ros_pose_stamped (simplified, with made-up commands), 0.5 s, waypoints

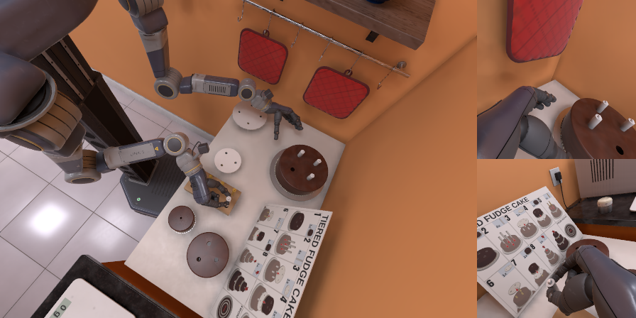R 452 -186 149, 81 8 -59, 10 -99 1, 3, tips 15 34 124, 16 59 125, 7 44 68, -10 40 60, -21 40 55. L 618 153 112, 54 -63 -56, -76 -65 1, 96, tips 15 12 123, 21 -106 124, 4 -106 125, -13 -107 122, -28 -104 102. Base. Camera 461 -346 851, -1 40 -92, 96 25 10
right_pose: {position: {x: 0.4521, y: -0.1862, z: 0.1487}, orientation: {x: -0.890, y: -0.047, z: -0.454, w: 0.019}}
right_gripper: {position: 0.0027}
right_thumb: {thumb_x: 0.0150, thumb_y: 0.0336, thumb_z: 0.1237}
right_index: {index_x: 0.0158, index_y: 0.0588, index_z: 0.1253}
right_middle: {middle_x: 0.0066, middle_y: 0.0437, middle_z: 0.0681}
right_ring: {ring_x: -0.0099, ring_y: 0.0402, ring_z: 0.0605}
right_little: {little_x: -0.0211, little_y: 0.0398, little_z: 0.0545}
left_pose: {position: {x: 0.6184, y: 0.1533, z: 0.1115}, orientation: {x: 0.804, y: -0.366, z: 0.425, w: 0.197}}
left_gripper: {position: 0.0960}
left_thumb: {thumb_x: 0.0151, thumb_y: 0.0120, thumb_z: 0.1231}
left_index: {index_x: 0.0211, index_y: -0.1057, index_z: 0.1242}
left_middle: {middle_x: 0.0040, middle_y: -0.1062, middle_z: 0.1253}
left_ring: {ring_x: -0.0125, ring_y: -0.1069, ring_z: 0.1215}
left_little: {little_x: -0.0281, little_y: -0.1044, little_z: 0.1022}
base: {forward: 0.0000, left: 0.0000, turn_left: 0.000}

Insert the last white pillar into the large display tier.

right_pose: {position: {x: 0.5273, y: -0.1193, z: 0.1798}, orientation: {x: -0.877, y: -0.154, z: -0.449, w: 0.071}}
right_gripper: {position: 0.0000}
right_thumb: {thumb_x: 0.0170, thumb_y: 0.0456, thumb_z: 0.1207}
right_index: {index_x: 0.0177, index_y: 0.0468, index_z: 0.1212}
right_middle: {middle_x: 0.0066, middle_y: 0.0437, middle_z: 0.0642}
right_ring: {ring_x: -0.0099, ring_y: 0.0417, ring_z: 0.0562}
right_little: {little_x: -0.0212, little_y: 0.0402, little_z: 0.0524}
left_pose: {position: {x: 0.6186, y: 0.1534, z: 0.1113}, orientation: {x: 0.804, y: -0.366, z: 0.425, w: 0.197}}
left_thumb: {thumb_x: 0.0150, thumb_y: 0.0119, thumb_z: 0.1231}
